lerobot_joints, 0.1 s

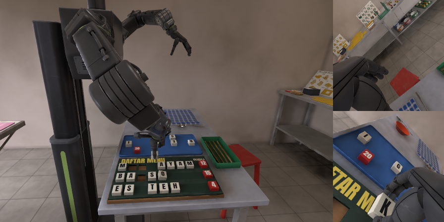R joints 47 60 -103 118 63 -25 -31, 274 -139 65, 0 0 -100, 3 100 0, 31, tips 13 15 104, 20 59 105, 6 58 105, -8 34 51, -18 33 46. L joints 147 60 -127 135 83 -69 73, 429 202 470, 0 0 -100, -100 0 0, 81, tips 13 10 103, 18 -89 104, 3 -90 105, -11 -90 102, -24 -88 86. Torso joints 831. Base. Camera 241 -796 482, 11 94 -32, 99 -11 3
{"right_j1.pos": 47.3, "right_j2.pos": 60.5, "right_j3.pos": -103.2, "right_j4.pos": 117.9, "right_j5.pos": 62.7, "right_j6.pos": -25.1, "right_j7.pos": -30.7, "right_grip.pos": 39, "right_thumb_x.pos": 12.9, "right_thumb_y.pos": 14.9, "right_thumb_z.pos": 104.5, "right_index_x.pos": 19.9, "right_index_y.pos": 58.9, "right_index_z.pos": 105.2, "right_middle_x.pos": 5.5, "right_middle_y.pos": 58.5, "right_middle_z.pos": 105.3, "right_ring_x.pos": -8.2, "right_ring_y.pos": 34.0, "right_ring_z.pos": 50.8, "right_little_x.pos": -17.7, "right_little_y.pos": 33.0, "right_little_z.pos": 45.8, "left_j1.pos": 147.3, "left_j2.pos": 60.0, "left_j3.pos": -127.3, "left_j4.pos": 134.6, "left_j5.pos": 83.5, "left_j6.pos": -69.1, "left_j7.pos": 72.6, "left_grip.pos": 100, "left_thumb_x.pos": 12.6, "left_thumb_y.pos": 10.4, "left_thumb_z.pos": 103.3, "left_index_x.pos": 17.7, "left_index_y.pos": -89.1, "left_index_z.pos": 104.2, "left_middle_x.pos": 3.3, "left_middle_y.pos": -89.6, "left_middle_z.pos": 105.2, "left_ring_x.pos": -10.5, "left_ring_y.pos": -90.1, "left_ring_z.pos": 102.1, "left_little_x.pos": -23.7, "left_little_y.pos": -87.9, "left_little_z.pos": 85.7, "t1.pos": 830.7, "forward.pos": 0.0, "left.pos": 0.0, "turn_left.pos": 0.0}

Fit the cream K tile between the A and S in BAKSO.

{"right_j1.pos": 48.2, "right_j2.pos": 71.0, "right_j3.pos": -109.0, "right_j4.pos": 119.9, "right_j5.pos": 74.3, "right_j6.pos": -19.4, "right_j7.pos": -48.0, "right_grip.pos": 20, "right_thumb_x.pos": 14.3, "right_thumb_y.pos": 30.7, "right_thumb_z.pos": 101.5, "right_index_x.pos": 19.1, "right_index_y.pos": 51.7, "right_index_z.pos": 103.9, "right_middle_x.pos": 5.2, "right_middle_y.pos": 49.9, "right_middle_z.pos": 102.4, "right_ring_x.pos": -8.3, "right_ring_y.pos": 34.1, "right_ring_z.pos": 50.0, "right_little_x.pos": -17.5, "right_little_y.pos": 33.0, "right_little_z.pos": 45.0, "left_j1.pos": 147.3, "left_j2.pos": 59.9, "left_j3.pos": -127.3, "left_j4.pos": 134.6, "left_j5.pos": 83.5, "left_j6.pos": -69.2, "left_j7.pos": 72.6, "left_grip.pos": 100, "left_thumb_x.pos": 12.6, "left_thumb_y.pos": 10.4, "left_thumb_z.pos": 103.3, "left_index_x.pos": 17.7, "left_index_y.pos": -89.1, "left_index_z.pos": 104.2, "left_middle_x.pos": 3.3, "left_middle_y.pos": -89.6, "left_middle_z.pos": 105.2, "left_ring_x.pos": -10.5, "left_ring_y.pos": -90.1, "left_ring_z.pos": 102.1, "left_little_x.pos": -23.7, "left_little_y.pos": -87.9, "left_little_z.pos": 85.7, "t1.pos": 830.7, "forward.pos": 0.0, "left.pos": 0.1, "turn_left.pos": 0.0}
